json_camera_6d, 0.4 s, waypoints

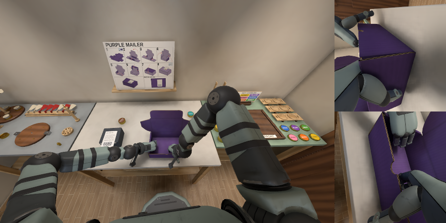R 42 277 693, 15 77 62, -54 -46 71, 77, tips 13 -5 104, 17 84 105, 3 85 105, -11 84 102. L -102 224 745, -2 5 100, -100 4 -2, 6, tips 11 -24 104, 16 -42 102, 4 -42 103, -10 -45 101. Base. Camera 726, 0 -67 -74
{"right": {"position": [0.042, 0.277, 0.693], "rotation": [-0.831, 0.436, -0.345, -0.536, -0.463, 0.706], "gripper": 0.077, "thumb": [0.013, -0.005, 0.104], "index": [0.017, 0.084, 0.105], "middle": [0.003, 0.085, 0.105], "ring": [-0.011, 0.084, 0.102]}, "left": {"position": [-0.102, 0.224, 0.745], "rotation": [0.045, 0.998, -0.049, -0.999, 0.044, -0.024], "gripper": 0.006, "thumb": [0.011, -0.024, 0.104], "index": [0.016, -0.042, 0.102], "middle": [0.004, -0.042, 0.103], "ring": [-0.010, -0.045, 0.101]}, "base": [0.000, 0.000, 0.000]}

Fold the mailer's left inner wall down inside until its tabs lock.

{"right": {"position": [0.043, 0.282, 0.701], "rotation": [-0.830, 0.434, -0.352, -0.534, -0.430, 0.728], "gripper": 0.080, "thumb": [0.013, -0.004, 0.104], "index": [0.017, 0.084, 0.105], "middle": [0.004, 0.097, 0.105], "ring": [-0.010, 0.084, 0.102]}, "left": {"position": [-0.105, 0.230, 0.754], "rotation": [0.040, 0.999, -0.037, -0.999, 0.039, -0.011], "gripper": 0.008, "thumb": [0.011, -0.023, 0.104], "index": [0.016, -0.043, 0.102], "middle": [0.004, -0.043, 0.103], "ring": [-0.010, -0.046, 0.101]}, "base": [0.000, 0.000, 0.000]}
